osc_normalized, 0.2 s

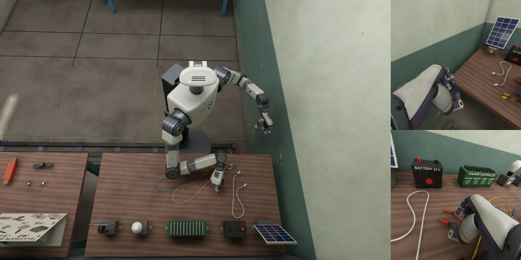R 475 -238 43, 46 -8 -88, 9 -99 13, 11, tips 18 28 106, 18 65 108, 6 44 74, -10 40 66, -21 39 60. L 463 195 179, 2 -62 -78, -100 -4 0, 11, tips 17 -29 106, 18 -65 108, 6 -43 74, -10 -40 66, -22 -39 60. Base. Camera 458 -576 1518, -23 34 -91, 78 62 4

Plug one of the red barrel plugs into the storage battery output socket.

[0.003, 0.001, -0.005, 0.000, 0.000, 0.000, 0.76, 0.000, 0.000, 0.000, 0.000, 0.000, 0.000, 0.000, 0.000, 0.000, 0.000, 0.000, 0.000, 0.000, 0.000, 0.000, 0.000, 0.000, 0.000, 0.000, 0.000, 0.000, 0.77, 0.000, 0.000, 0.000, 0.000, 0.000, 0.000, 0.000, 0.000, 0.000, 0.000, 0.000, 0.000, 0.000, 0.000, 0.000, 0.000, 0.000, 0.000]
